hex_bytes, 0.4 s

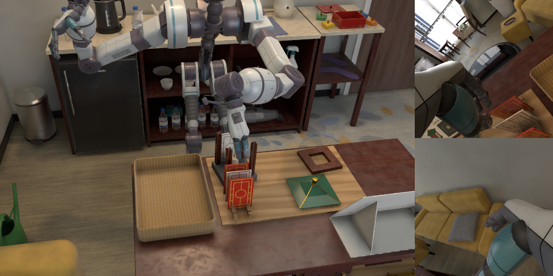R -557 758 1610, 45 58 -68, -90 29 -34, 119, tips 21 -14 152, 30 130 154, 6 130 155. L 137 976 1194, 20 98 2, -21 2 98, 13, tips 21 -41 153, 34 -75 154, 9 -75 154. Base. Camera 2015, 1 61 79, 100 -1 0

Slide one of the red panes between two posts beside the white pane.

8008008008008008000008008008008008008008008008008BC630A207DB4F987EE3D800800800800800800800800800800800800
